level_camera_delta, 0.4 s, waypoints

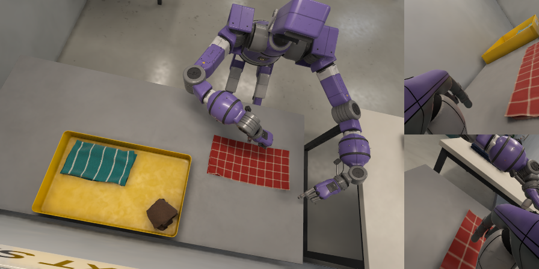R 375 993 360, 0 100 0, 99 0 -17, 40, tips 15 9 124, 15 85 125, 6 43 74, -10 40 66. L 584 1028 135, -42 88 -20, 80 47 38, 40, tips 15 -9 124, 15 -85 126, 6 -43 74, -10 -40 66. Base. Camera 1882, 11 93 36, 99 -12 0

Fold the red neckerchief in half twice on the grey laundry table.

R500500500500500500499t500499500i500500500m500500500r500501500 L399466535509535467501t500500500i500500500m500500500r500500500
